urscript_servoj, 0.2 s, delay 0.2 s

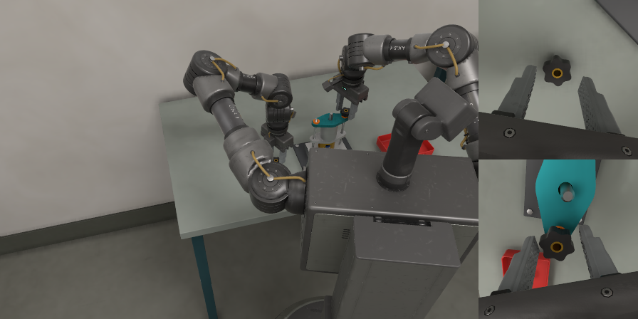R joints 126 -13 -126 79 -51 42 -127, 529 50 195, 0 0 -100, 73 68 0, 45. L joints 108 37 -123 121 -64 2 126, 449 265 46, 0 0 -100, -69 -72 0, 48. Torso joints 683. Base. Camera -578 223 1172, 66 11 -74, 12 -99 -4
servoj([2.1980, -0.2352, -2.1987, 1.3708, -0.8933, 0.7399, -2.2220]) # right
rq_move(150) # right
servoj([1.8931, 0.6390, -2.1516, 2.1109, -1.1098, 0.0307, 2.2073]) # left
rq_move(145) # left
set_torso([0.683])
set_base([0.000, 0.000, 0.0000])

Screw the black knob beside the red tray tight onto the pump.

servoj([2.2366, -0.2534, -2.2752, 1.3919, -0.7718, 0.7742, -2.5962]) # right
rq_move(203) # right
servoj([1.8927, 0.6379, -2.1514, 2.1086, -1.1099, 0.0320, 2.2062]) # left
